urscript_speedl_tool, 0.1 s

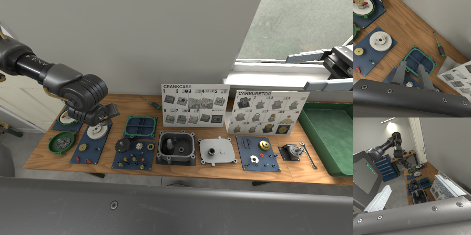R 309 201 275, -96 24 15, 18 8 98, 110. L -304 492 344, -15 84 53, 91 -8 40, 29. Base. Head 3 56. Camera 749, 0 83 56, 100 0 0

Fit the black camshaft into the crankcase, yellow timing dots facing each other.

speedl(in_tool([0.000, 0.000, 0.000, 0.00, 0.00, 0.00]), a=5) # right
rq_move(0) # right
speedl(in_tool([-0.126, -0.033, 0.059, 0.38, -0.24, -0.55]), a=5) # left
rq_move(188) # left
set_base([0.000, 0.000, 0.00])
set_head([0.00, 0.00])
